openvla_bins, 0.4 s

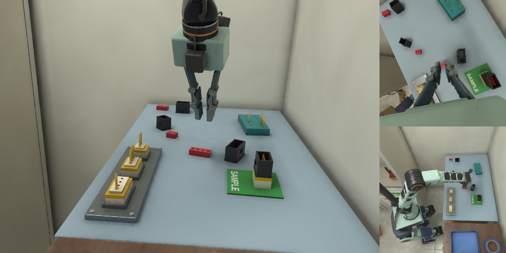R 32 -35 712, 7 74 67, 95 15 -26, 14. Base. Camera 301, 4 -95 -32

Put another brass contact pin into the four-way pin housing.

176 107 197 117 144 137 26 128 128 128
